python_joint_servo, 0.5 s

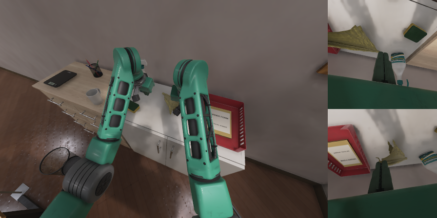R joints -29 40 44 35 131 123 154, 627 77 345, 36 7 -93, -18 98 1, 2. L joints 4 20 54 54 129 137 125, 627 271 342, 37 0 -93, 0 100 0, 0. Torso joints 256. Base. Head 23 52. Camera 270 29 752, 57 24 -79, 38 -92 0
right.servo_j([-0.501, 0.702, 0.769, 0.618, 2.284, 2.145, 2.685])
right.gripper.move(0.002)
left.servo_j([0.063, 0.357, 0.947, 0.944, 2.260, 2.391, 2.182])
left.gripper.move(0.000)
torso.move(0.256)
base.move(0.000, 0.000, 0.000)
head.move(0.393, 0.906)

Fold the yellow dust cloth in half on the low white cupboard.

right.servo_j([-0.500, 0.783, 0.784, 0.569, 2.232, 2.224, 2.631])
right.gripper.move(0.000)
left.servo_j([0.063, 0.364, 0.922, 0.966, 2.255, 2.398, 2.178])
torso.move(0.218)
